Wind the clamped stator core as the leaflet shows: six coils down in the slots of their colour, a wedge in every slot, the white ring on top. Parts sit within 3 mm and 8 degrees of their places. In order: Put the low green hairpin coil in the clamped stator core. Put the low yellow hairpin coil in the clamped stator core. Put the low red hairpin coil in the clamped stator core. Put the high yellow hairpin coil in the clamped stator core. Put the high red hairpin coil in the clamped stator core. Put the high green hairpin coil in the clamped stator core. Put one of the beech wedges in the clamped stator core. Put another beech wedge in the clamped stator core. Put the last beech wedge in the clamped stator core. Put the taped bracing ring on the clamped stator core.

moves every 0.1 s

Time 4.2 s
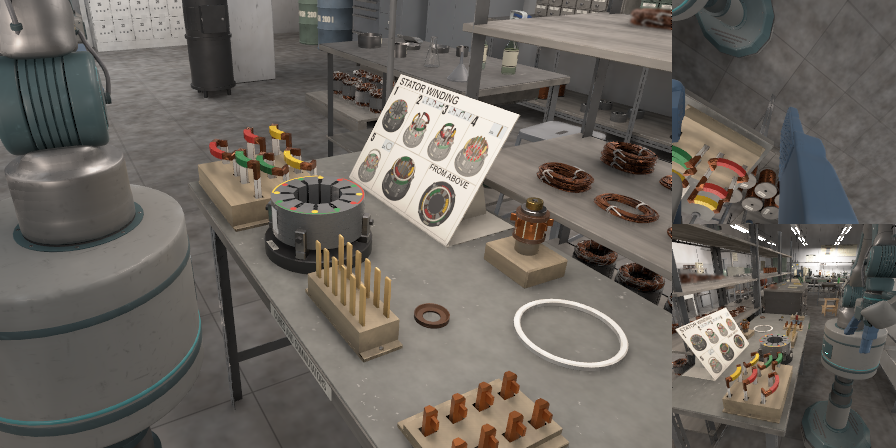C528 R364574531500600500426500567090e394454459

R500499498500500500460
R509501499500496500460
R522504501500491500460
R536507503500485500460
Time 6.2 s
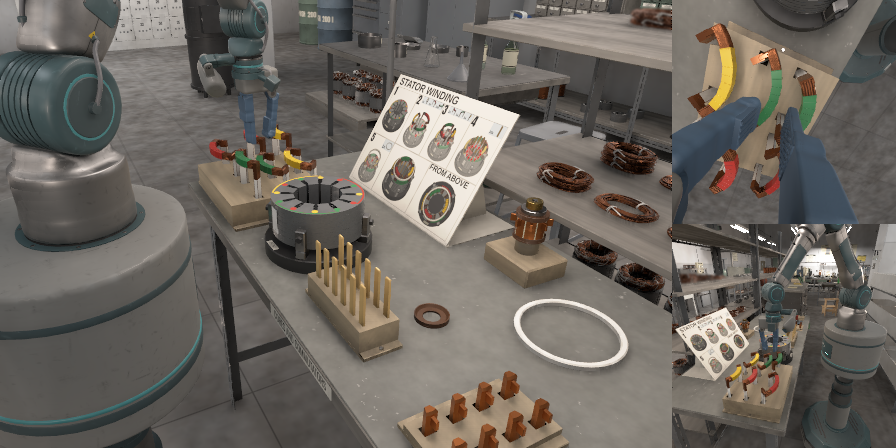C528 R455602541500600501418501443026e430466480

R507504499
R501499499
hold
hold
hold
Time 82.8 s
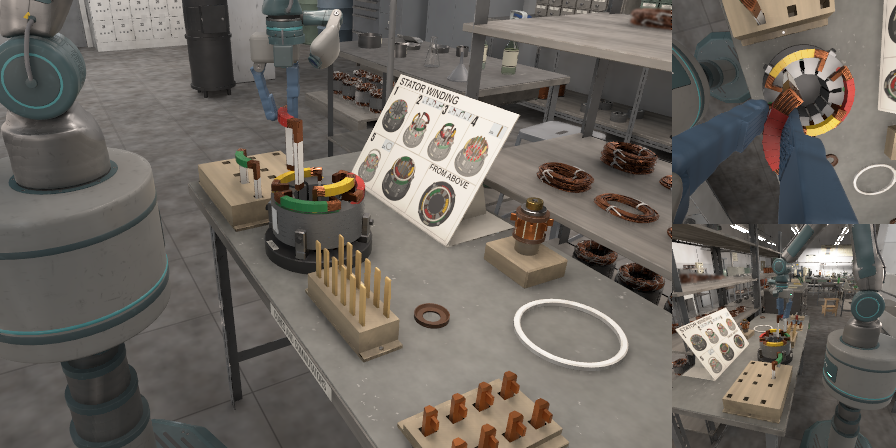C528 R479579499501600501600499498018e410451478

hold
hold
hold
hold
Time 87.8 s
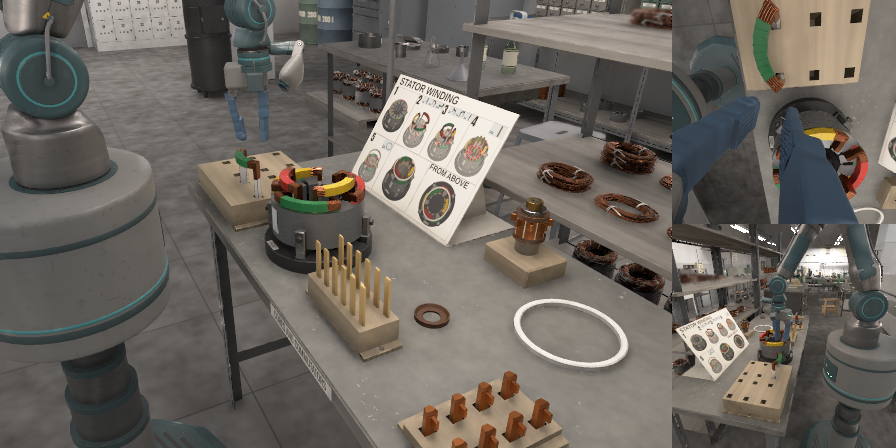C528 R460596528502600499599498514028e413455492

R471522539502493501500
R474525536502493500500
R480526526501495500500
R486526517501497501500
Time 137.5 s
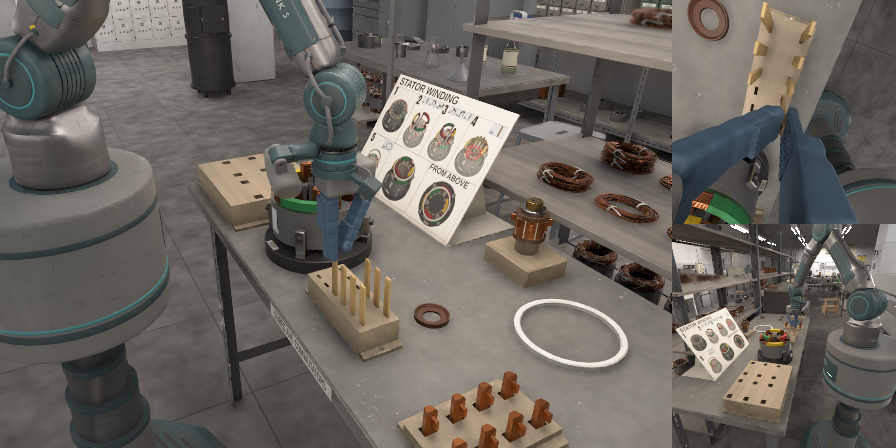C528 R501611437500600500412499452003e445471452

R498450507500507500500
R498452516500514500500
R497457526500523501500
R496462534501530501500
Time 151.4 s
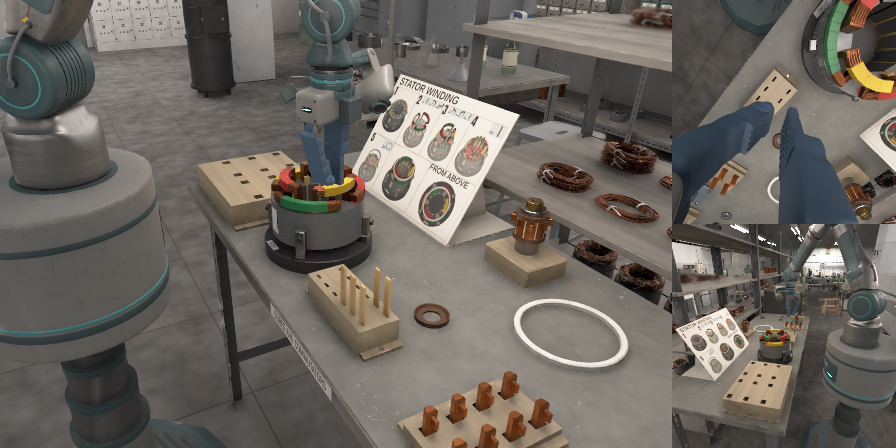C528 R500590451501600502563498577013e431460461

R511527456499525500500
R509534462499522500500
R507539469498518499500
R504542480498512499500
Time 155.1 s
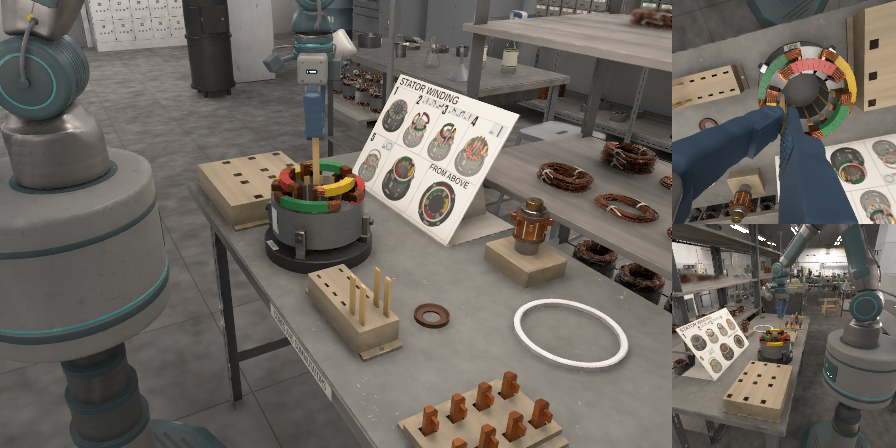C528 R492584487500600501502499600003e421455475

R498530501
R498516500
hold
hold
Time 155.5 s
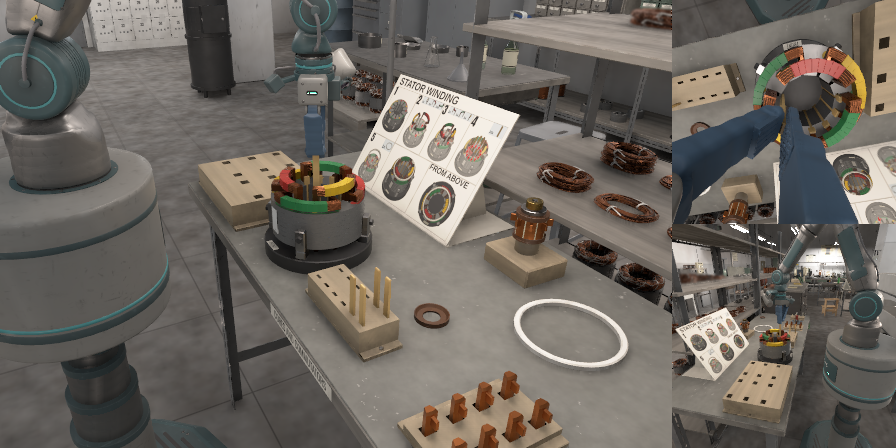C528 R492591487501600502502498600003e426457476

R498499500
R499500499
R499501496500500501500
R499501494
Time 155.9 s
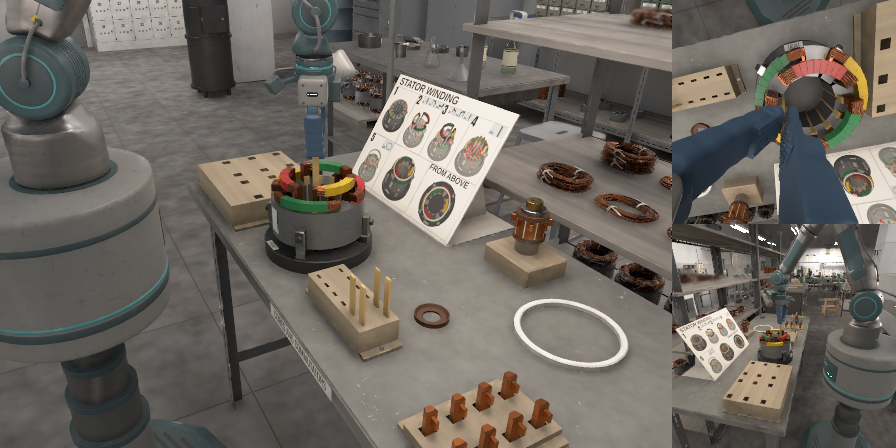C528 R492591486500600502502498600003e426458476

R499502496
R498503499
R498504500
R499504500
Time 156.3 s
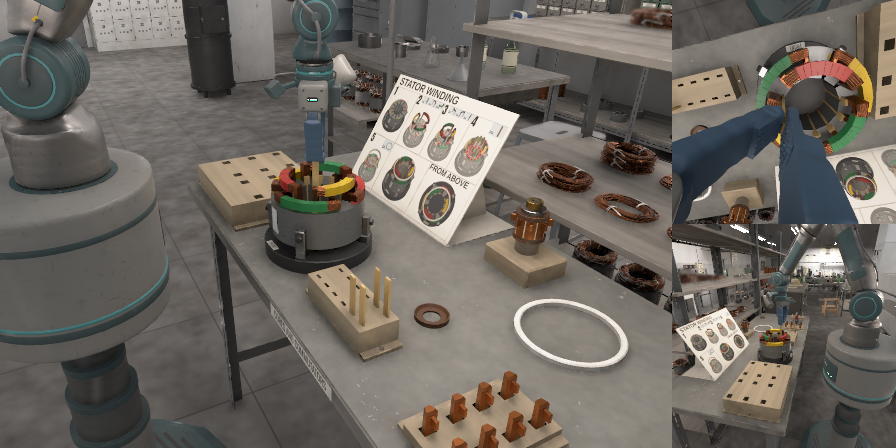C528 R492593485500600502502498600003e428458476

hold
hold
hold
R498513500
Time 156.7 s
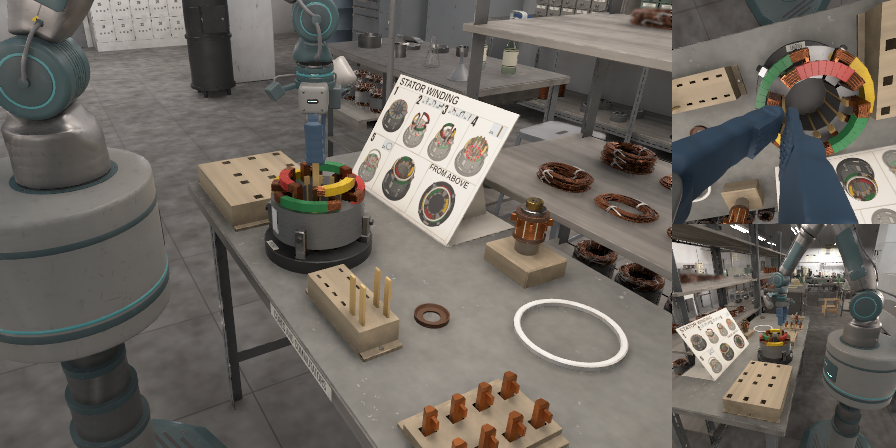C528 R492594485500600502502498600003e428459476

R499526500
R499527500
R498519499
R498510499
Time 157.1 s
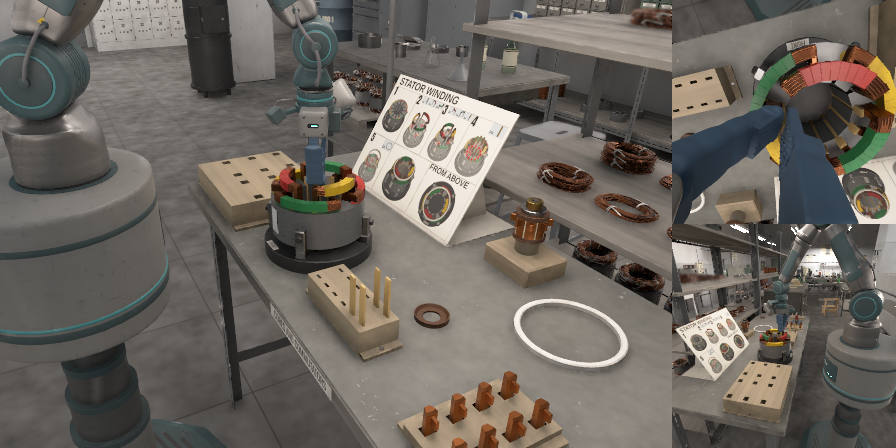C528 R492605485500600502502498600003e436463477

hold
R499498500
hold
R499498500500501500514
R499498501500501500507
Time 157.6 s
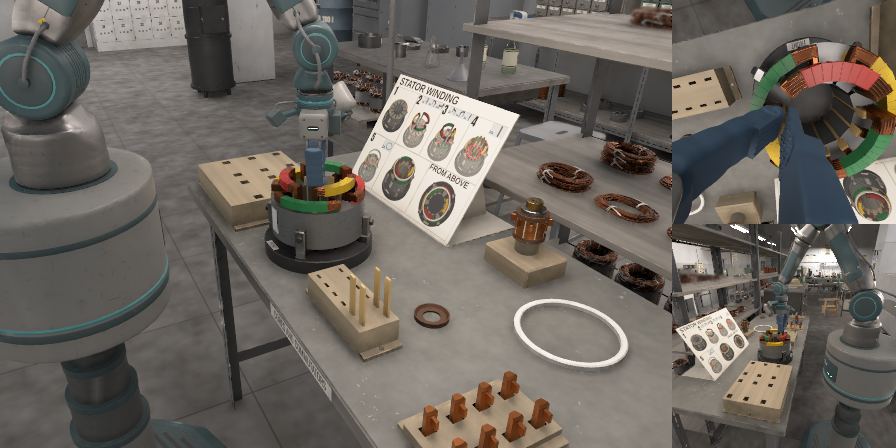C528 R492605485500600502503498600003e436463477

R499497503
R498490502
R498481501
R499471499
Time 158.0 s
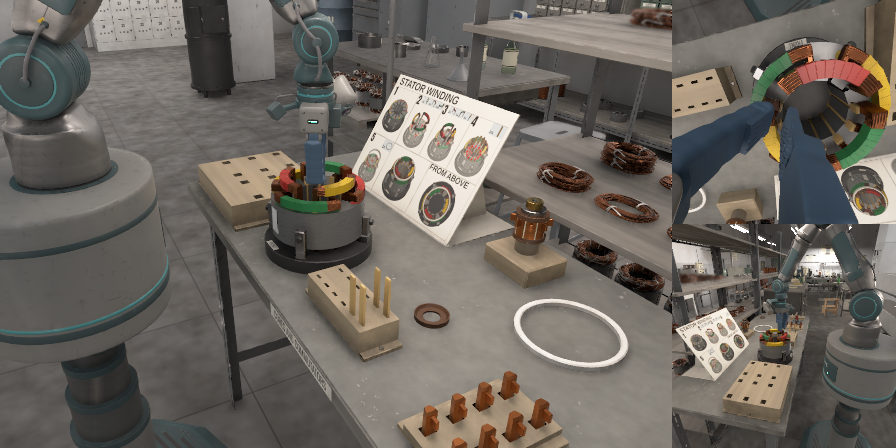C528 R492601486500600502503498600013e433461477

R501466496500501500500
R505470487500507500500
R511479475500514500500
R518490463500520500500
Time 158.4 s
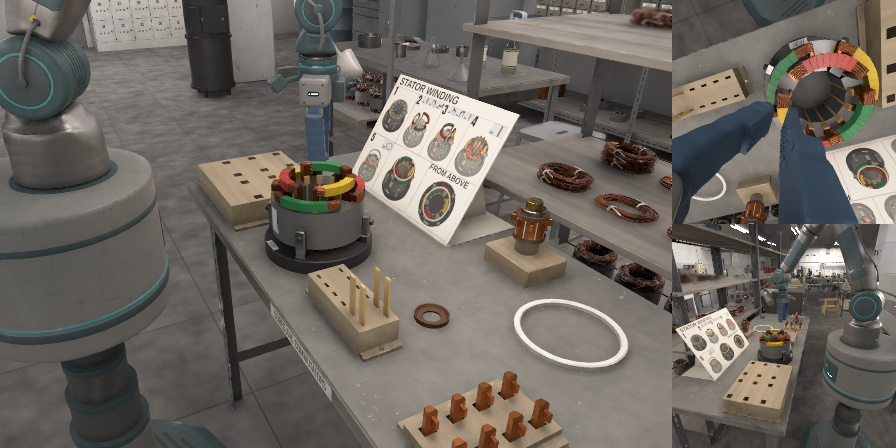C528 R494590482500600502510498599013e427458473

R522498455500524500500
R523504452500526500500
R523507452499526500500
R522509453498526500500
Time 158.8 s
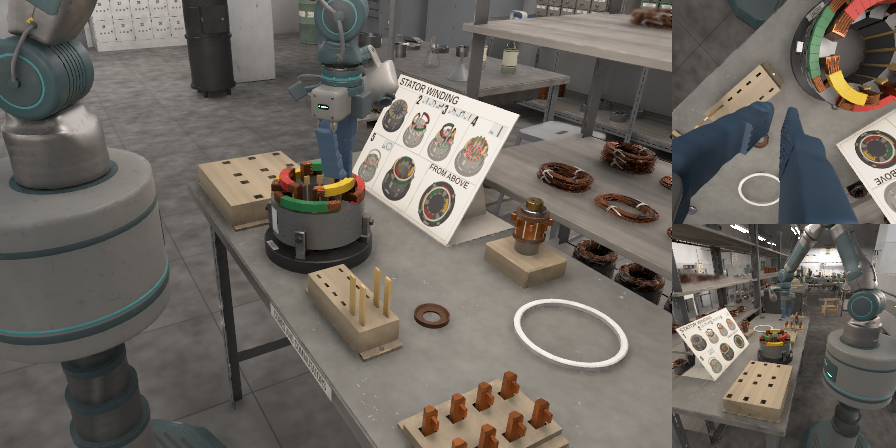C528 R505590460500600503549498587013e434462465

R522512454498525499500
R521516454499525499500
R520521456499524499500
R519528461498521499500
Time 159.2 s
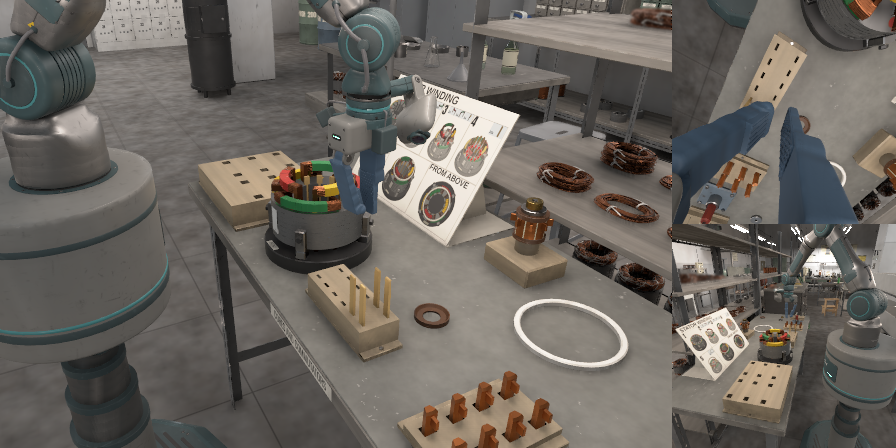C528 R514598440501600502578498563013e444470455

R515534468498517499500
R509539480499511499500
R503539491499505499500
R499533497
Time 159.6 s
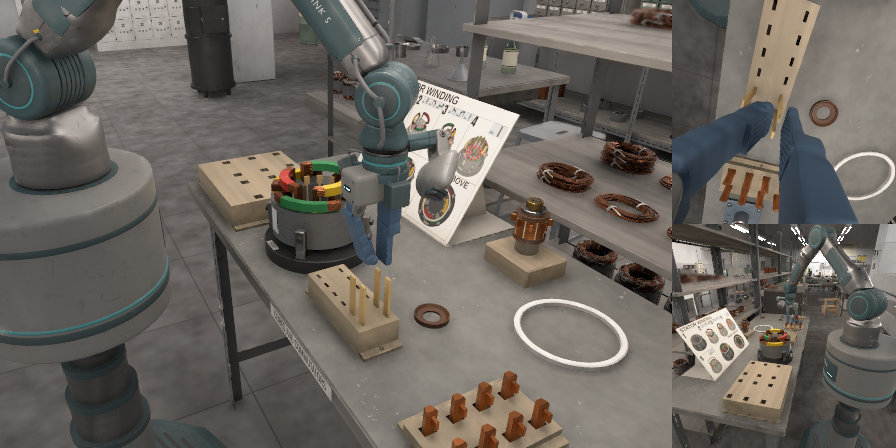C528 R519614430501600501588499548013e454481448

R497525499
R497513499
hold
hold
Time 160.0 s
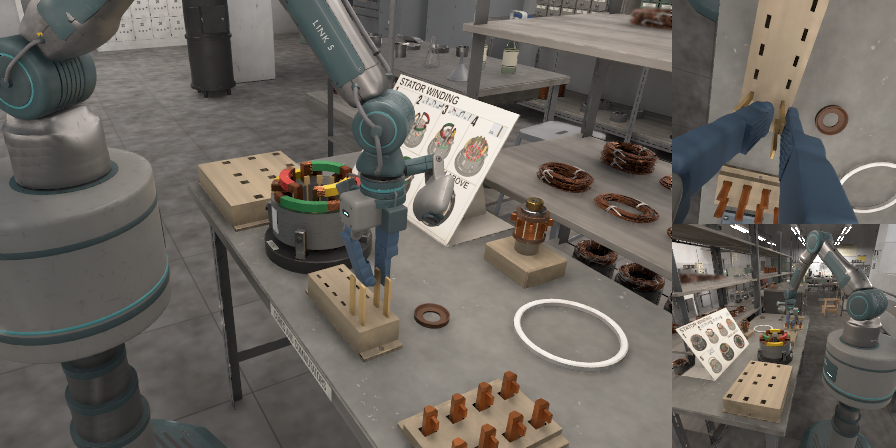C528 R518621430501600500588499548013e457484447

hold
R499499501500500500487
hold
hold
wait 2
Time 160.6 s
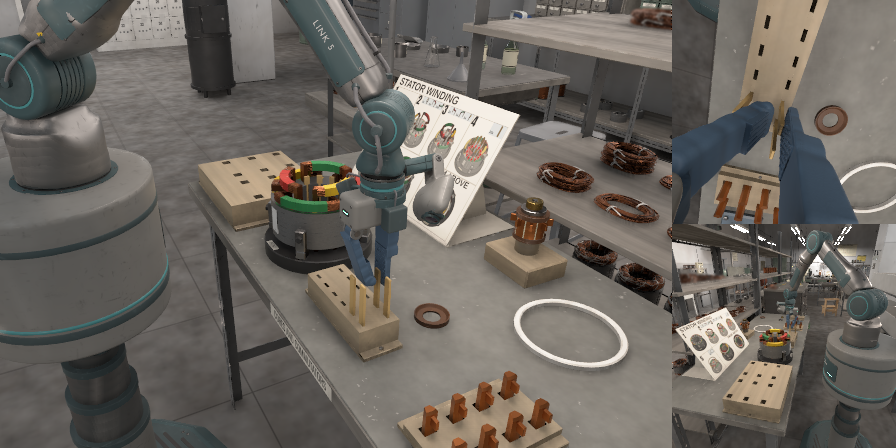C528 R518621430501600500588499548013e457484447

hold
hold
hold
R499497500
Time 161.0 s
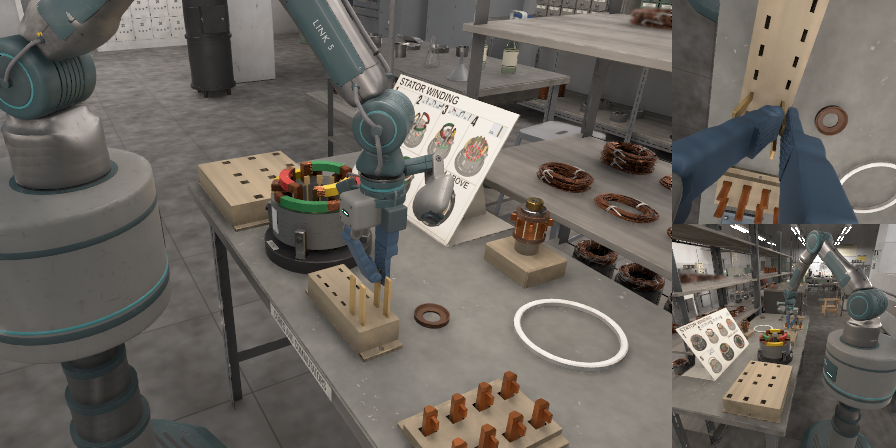C528 R518621430501600500588499548003e457484447

R499486500
R499473500
R498459500
R497451501
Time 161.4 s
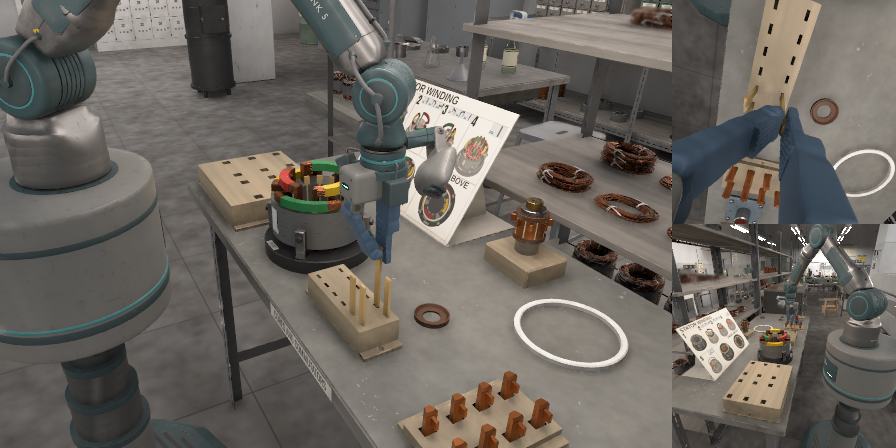C528 R518608430502600500588498548003e452479449

R494449508500498500500
R490452517500496501500
R484457526500493501500
R480463533501491500500
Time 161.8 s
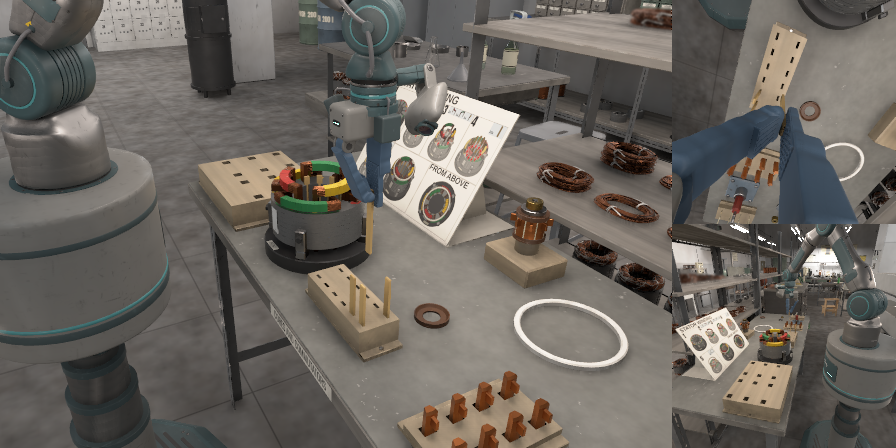C528 R514589439502600499584499555003e440467455

R477468537501490500500
R476471539501490501500
R476474541501490501500
R475477542501489501500
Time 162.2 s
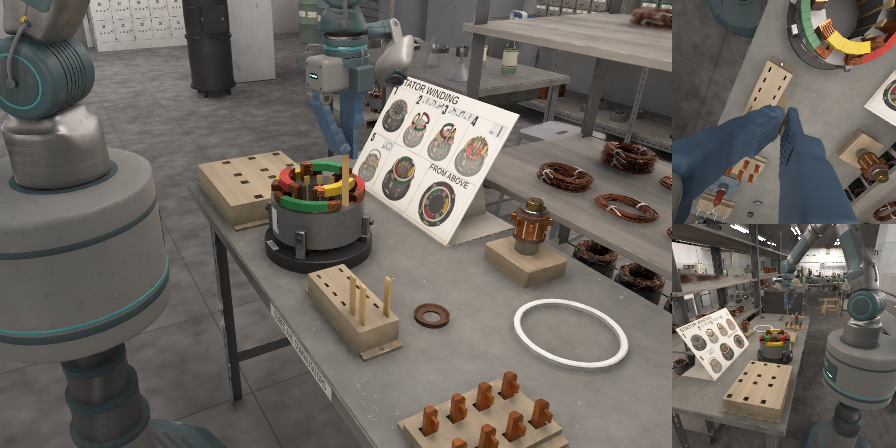C528 R504577456502600500575499567003e427458464

R474479543501488500500
R474480543501488500500
R473485544501489501500
R474492545501489501500
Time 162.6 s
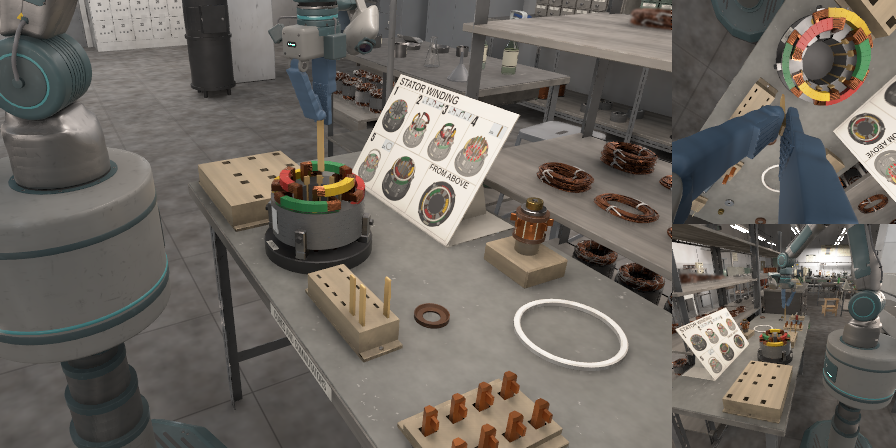C528 R493570475502600500562499578003e414452470

R477504541501489501500
R480516533501491500500
R485532522501494500500
R491542513501497500500
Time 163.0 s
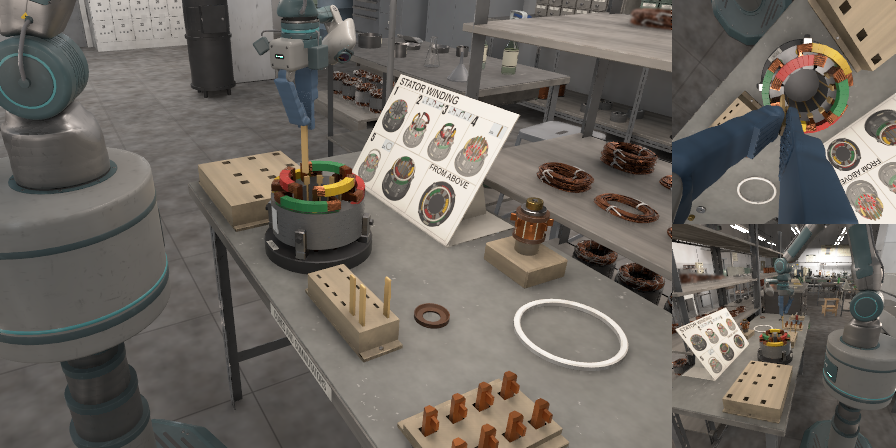C528 R487579488502600501552499585003e413452475

R496540506
R498530502
R497516500
hold
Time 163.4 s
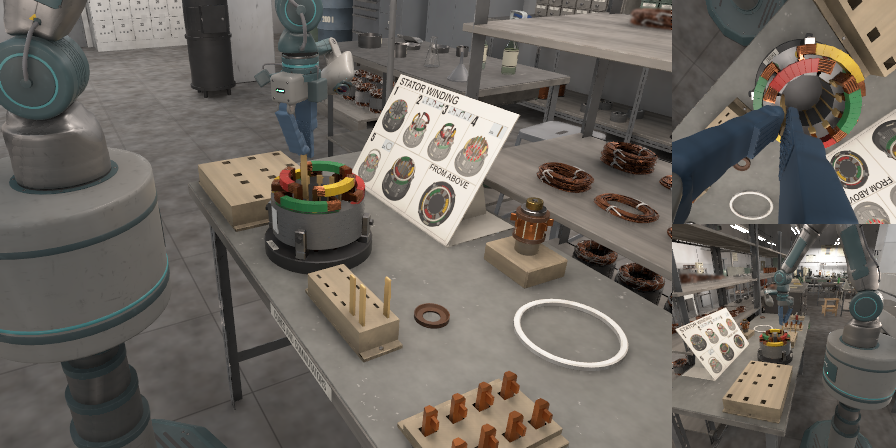C528 R486591489502600501552498585003e422456477

hold
hold
R498501497500500501500
R496503495
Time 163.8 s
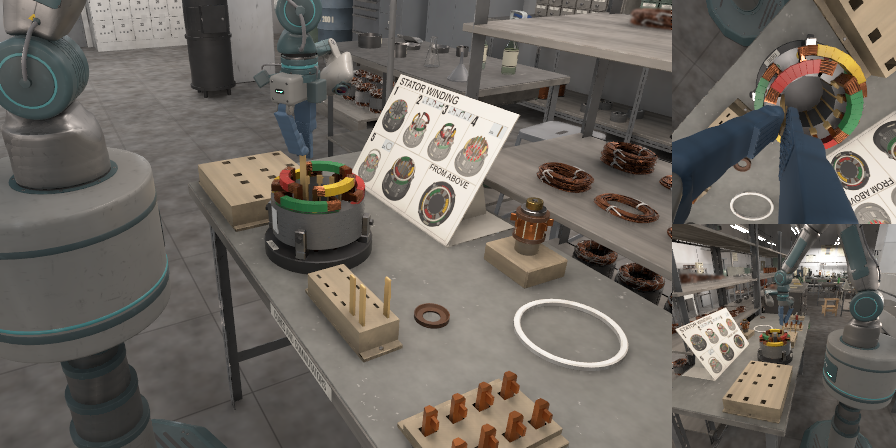C528 R486591488501600501552498585003e422456477

R496503496
R497503499
R498504500
R499504500
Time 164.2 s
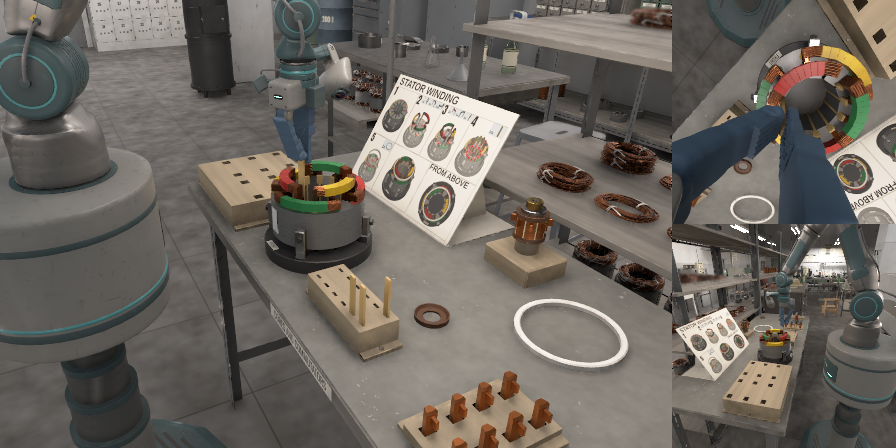C528 R485593487501600501552498585003e423456476

R499502500
hold
R498499500
hold
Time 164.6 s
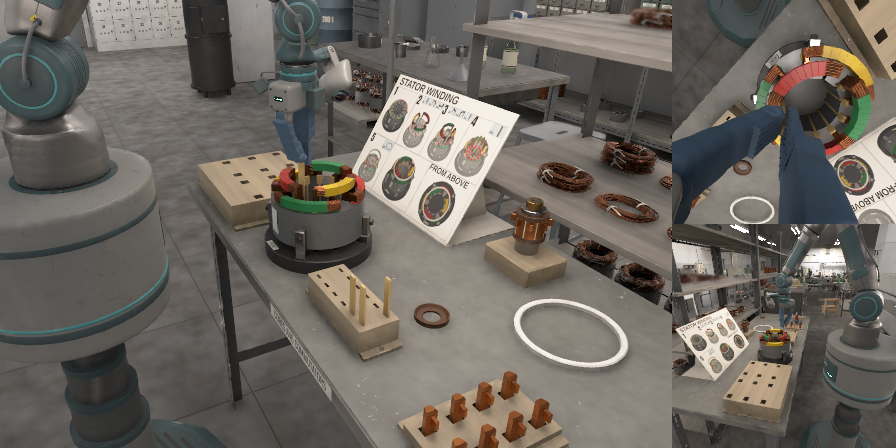C528 R485594487501600501552498585003e424457477

R499501500
R499512500
R499523499
R499525499
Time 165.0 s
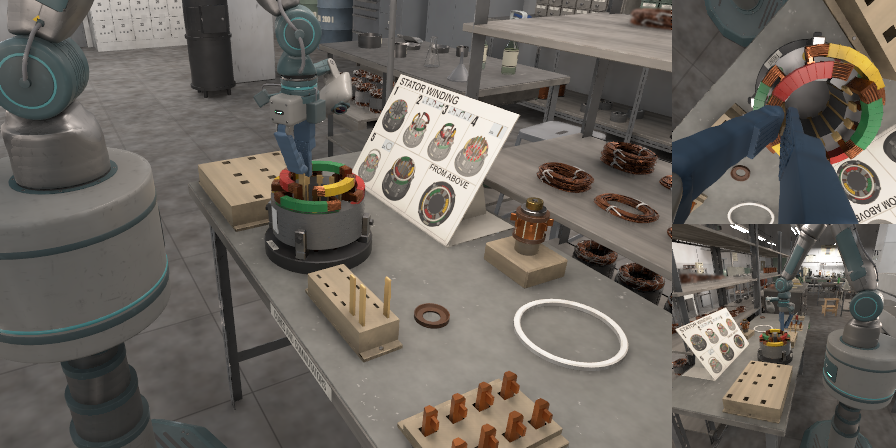C528 R485601487500600501552499585003e429459477

R498519500
R497509500
hold
hold
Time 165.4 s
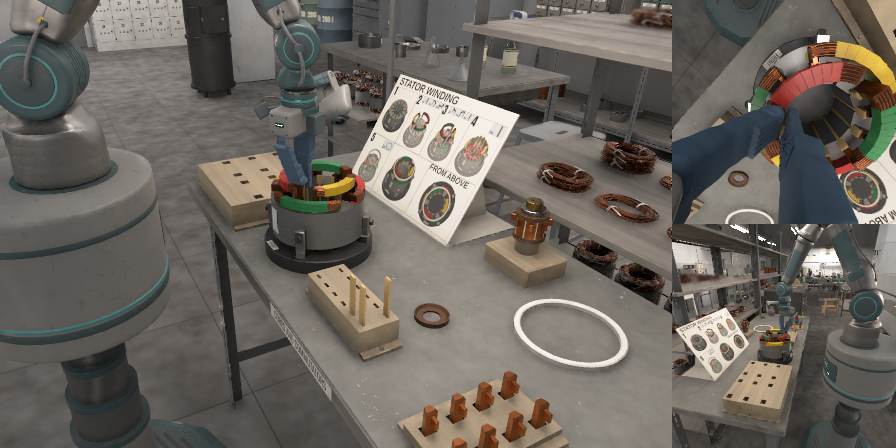C528 R485605487501600501552498585003e433461478

hold
hold
R500498501500500500514
R500497502500500500507
R500491502
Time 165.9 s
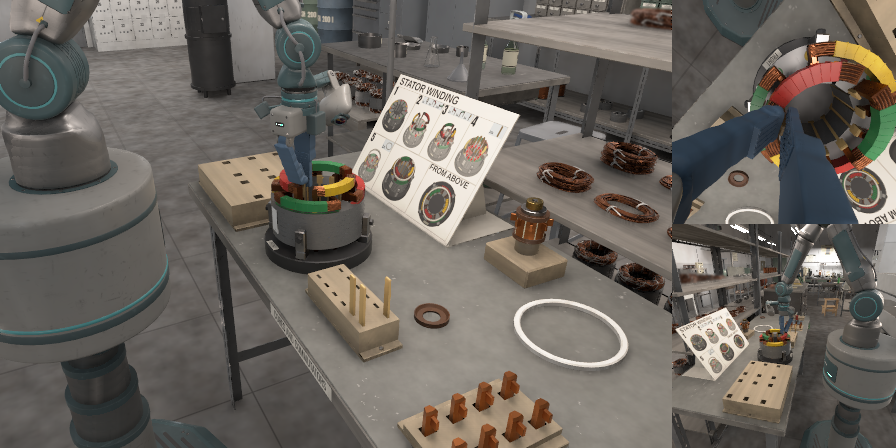C528 R485605488501600501552499585003e433461478

R500482502
R499472500
R499467497500501500500
R503471488500503500500
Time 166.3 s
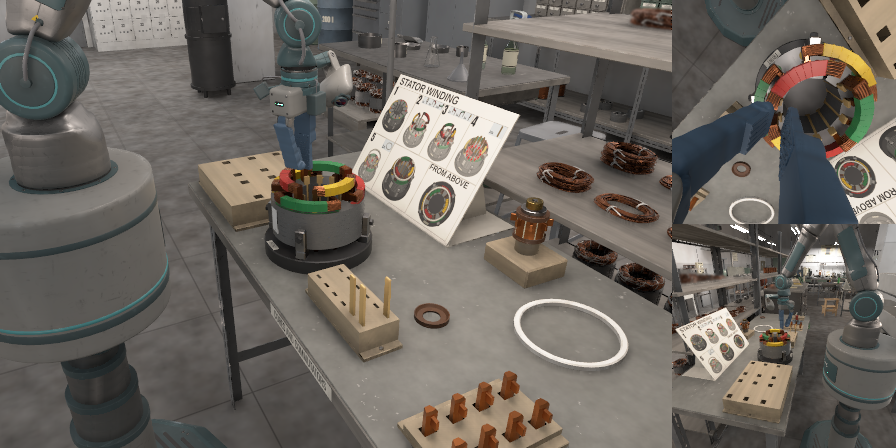C528 R486594488501600501553498585013e424457477

R508478478500505500500
R513488466500508500500
R516495458500510500500
R517501453500511500500
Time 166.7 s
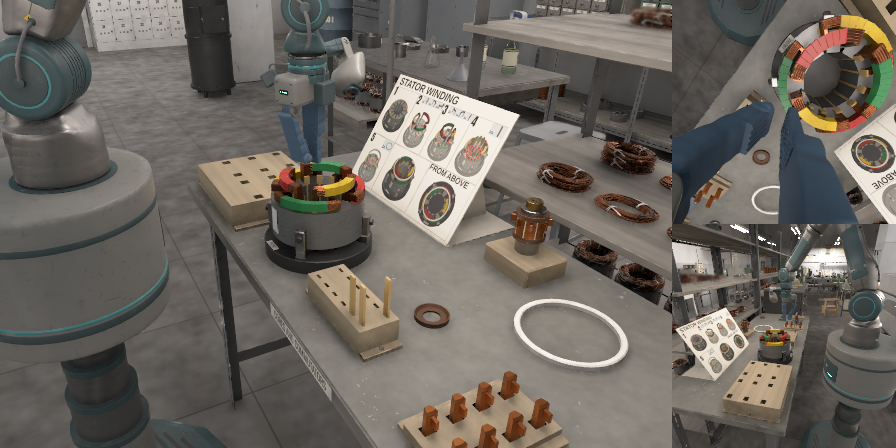C528 R491588474501600502562498579013e423456471

R517504453499512500500
R516506453499512500500
R517508454499511500500
R517511454499511500500
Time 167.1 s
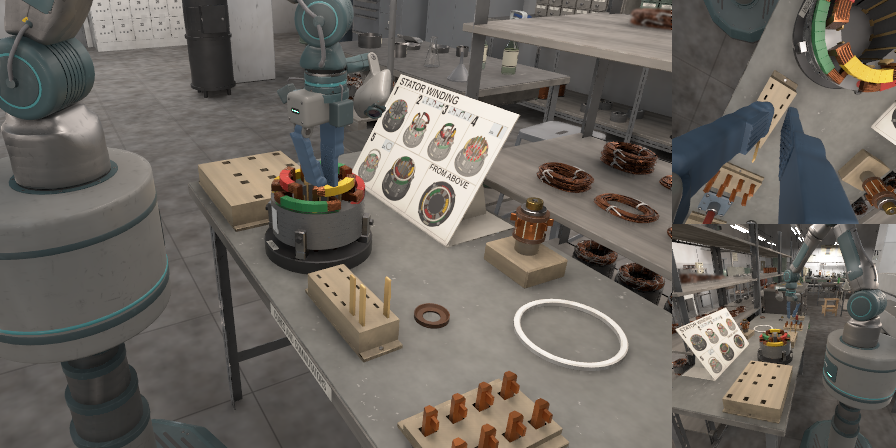C528 R499591453501600502574498567013e431460462

R517513454498511500500
R516517455498511499500
R515521458499510499500
R513528464499509499500
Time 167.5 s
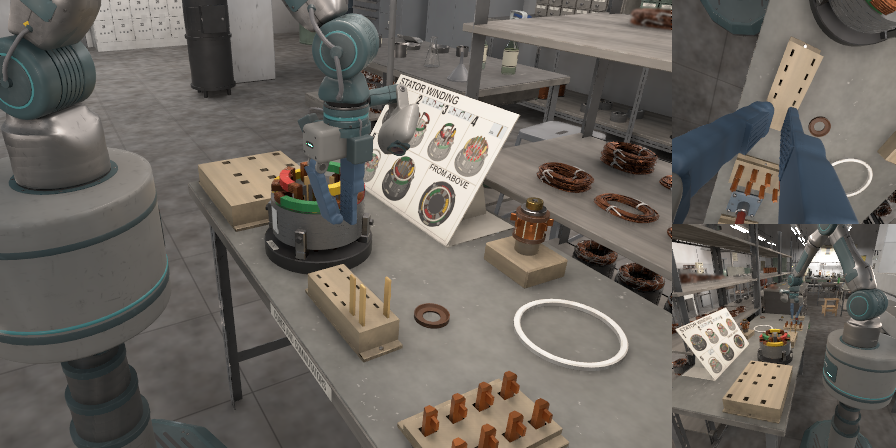C528 R506599434501600501584499554013e440467452

R510534470499507499500
R505537482499504499500
R501536492499502500500
R498531499
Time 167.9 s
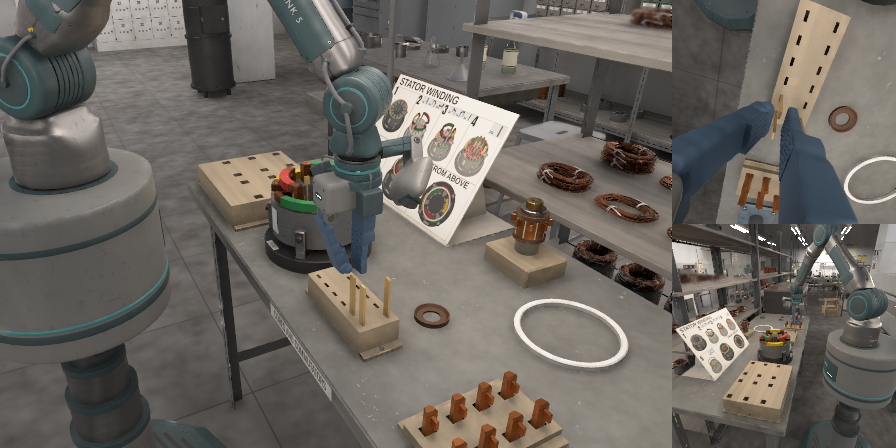C528 R509614425501600501588499548013e450477445

R497524500499500499500
R497512500
R498503499
hold
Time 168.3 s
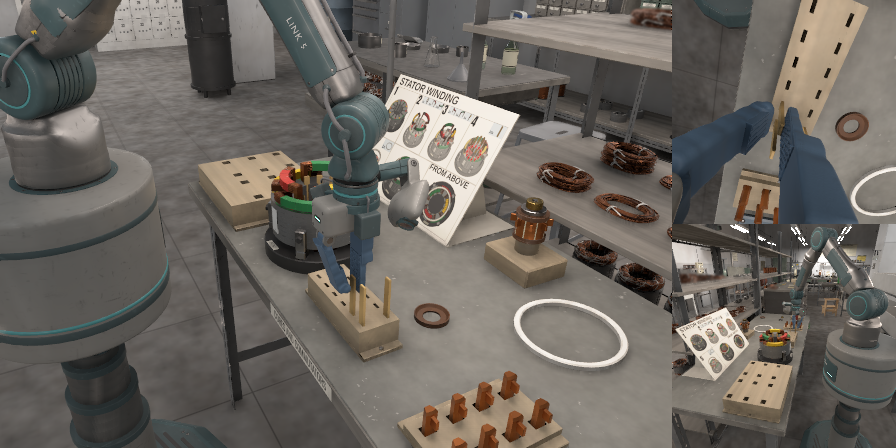C528 R508621425501600500588499548013e453481444

R499499500
R499499501500500500487
hold
hold
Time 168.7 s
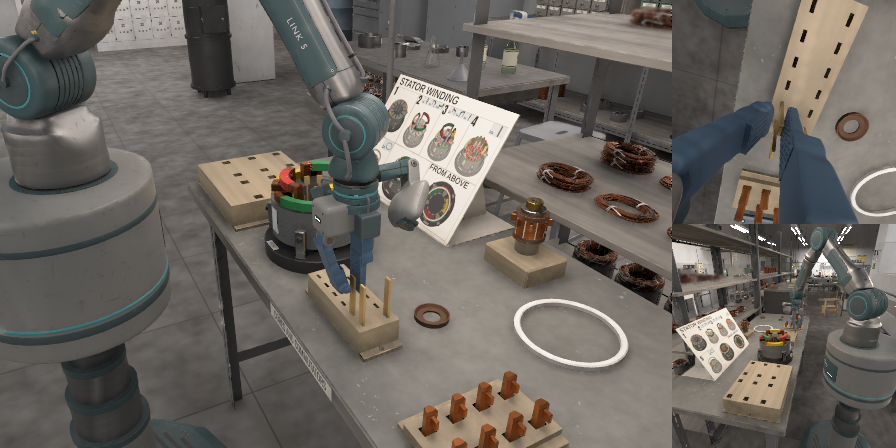C528 R509621425501600500588499548009e453481444

hold
hold
hold
R499496500
R499486500
